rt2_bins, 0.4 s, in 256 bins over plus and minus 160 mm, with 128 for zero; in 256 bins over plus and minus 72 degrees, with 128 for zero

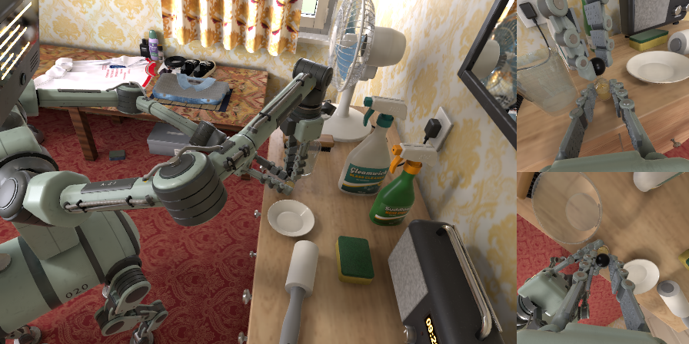R 579 -396 76, 0 0 -100, -27 -96 0, 23. L 575 -389 20, 48 -83 -29, -87 -50 0, 27. Camera 89 -782 609, 52 53 -67, 77 -64 9

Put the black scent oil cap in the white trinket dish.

0 105 102 147 128 128 120 255 128 128 128 128 128 128 163
